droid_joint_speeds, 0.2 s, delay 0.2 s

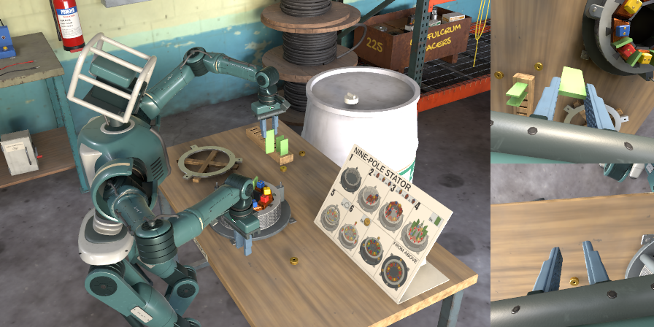R joints 126 71 -123 124 -81 85 21, 361 -301 133, 1 0 -100, -49 87 0, 30. L joints 121 31 -113 83 116 -88 -24, 514 174 232, 0 1 -100, -94 -35 -1, 33. Torso joints 381. Base. Camera 279 -1450 1130, 7 85 -53, 99 -12 -5

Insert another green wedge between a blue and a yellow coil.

[0.00, 0.00, 0.00, 0.00, 0.00, 0.00, 0.00, 0.73, -0.10, -0.45, 0.06, 0.03, 0.02, 0.22, 0.43, 0.76, -0.001, 0.000, 0.000, 0.00]
